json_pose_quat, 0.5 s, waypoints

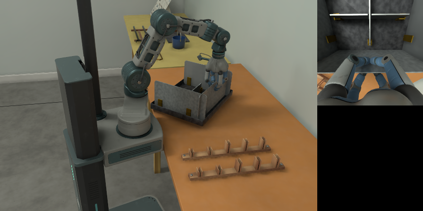R 534 104 137, 1 0 -100, 97 -23 1, 6, tips 0 -12 158, 12 0 157, 0 13 157, -13 0 157. Base. Camera -308 -1031 850, 36 78 -51, 91 -42 1
{"arm": {"position": [0.534, 0.104, 0.137], "rotation": [0.004, 0.784, 0.621, 0.002], "gripper": 0.006, "thumb": [0.000, -0.012, 0.158], "index": [0.012, 0.000, 0.157], "middle": [0.000, 0.013, 0.157], "ring": [-0.013, 0.000, 0.157]}, "base": [0.000, 0.000, 0.000]}

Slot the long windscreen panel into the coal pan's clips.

{"arm": {"position": [0.533, 0.103, 0.172], "rotation": [0.003, 0.784, 0.621, 0.001], "gripper": 0.043, "thumb": [0.000, -0.030, 0.158], "index": [0.030, 0.000, 0.157], "middle": [0.000, 0.030, 0.158], "ring": [-0.030, 0.000, 0.157]}}
